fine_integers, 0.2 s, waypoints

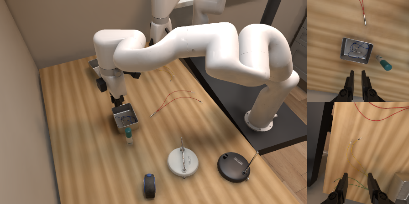R 393 -95 160, -4 -2 -100, 92 38 -4, 43. L 672 185 172, 0 -1 -100, -28 96 -1, 16. Camera 722 800 817, -21 -64 -74, -95 31 0
39346,-9464,16009,-17354,-25977,612,4274,67232,18533,17178,-4472,31061,-101,1600

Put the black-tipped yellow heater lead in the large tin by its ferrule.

38131,-6354,12910,-22376,-21992,176,3080,67437,18822,17446,-4490,31085,-44,1600
